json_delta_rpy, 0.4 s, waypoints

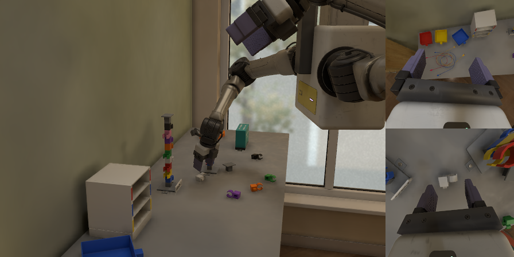R 391 -385 73, 17 -28 -95, -70 -71 8, 60. L 325 388 607, 76 -16 -63, -40 -88 -26, 94. Base. Camera 419 1217 643, 1 -97 -25, -100 -1 0

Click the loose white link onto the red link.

{"right": {"position": {"x": 1.2, "y": 1.3, "z": -4.5}, "rotation": {"roll": -5.1, "pitch": -4.3, "yaw": -2.0}}, "left": {"position": {"x": 0.0, "y": -0.1, "z": 0.0}}, "base": {"forward": 0.1, "left": 0.2, "turn_left": 0.0}}
